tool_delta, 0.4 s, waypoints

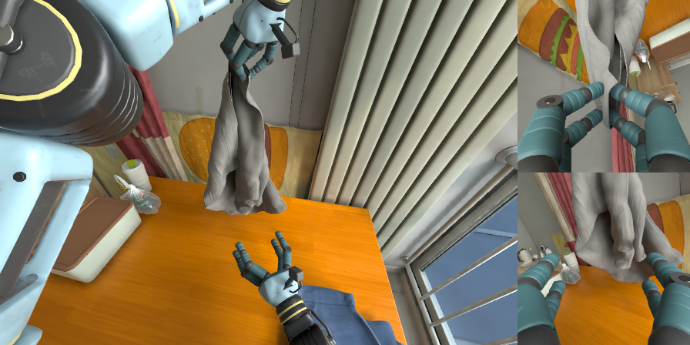R 1 457 254, -43 -6 90, 86 27 43, 97, tips 19 -57 132, 19 56 133, -19 56 133, -19 -56 133. L -34 93 452, -38 81 45, -77 0 -64, 0, tips 18 10 129, 19 -6 128, -19 -8 129, -19 8 129. Base. Head 8 40. Camera 749, 0 64 76, 100 0 0

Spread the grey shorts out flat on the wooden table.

R500496528509518536492t500506499i500497498m500496498r500503498 L500500499500500500499t501482491i500524485m500526484r500472482 B500500500
